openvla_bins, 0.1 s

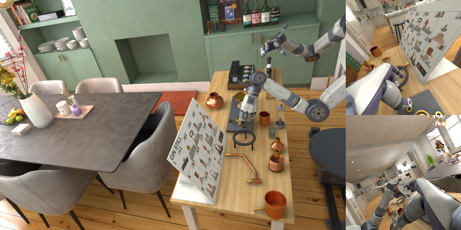R 601 -369 1367, 4 75 -66, -98 -8 -16, 96, tips 15 -12 123, 21 106 124, 4 106 125, -13 107 122, -28 104 102. L 350 21 1212, -14 74 66, 30 -61 74, 40, tips 15 -9 124, 15 -85 125, 6 -43 74, -10 -40 66, -21 -39 59. Base. Camera 899, -21 -79 -58

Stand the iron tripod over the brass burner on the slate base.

128 128 128 128 128 128 255 128 128 128 128 128 128 128 128 128 128 128 128 128 128 128 128 128 128 128 128 128 105 128 128 128 128 128 128 128 128 128 128 128 128 128 128 128 128 149 128
